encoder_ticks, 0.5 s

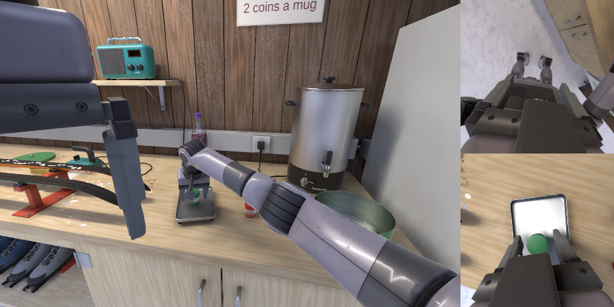R joints 80 16 -57 38 -135 80 -143, 701 -279 47, 41 -14 -90, -35 -94 -2, 63. L joints 144 8 -92 86 -36 98 -99, 279 -7 324, 0 0 -100, 0 -100 0, 94. Torso joints 353. Camera 136 -52 418, 78 -52 -34, -56 -83 0
2959,2229,1404,2483,513,2953,426,63,3690,2134,1000,3021,1634,3167,925,94,353

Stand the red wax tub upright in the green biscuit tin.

2983,2231,1404,2485,521,2977,421,70,3690,2135,1000,3022,1634,3167,925,94,353
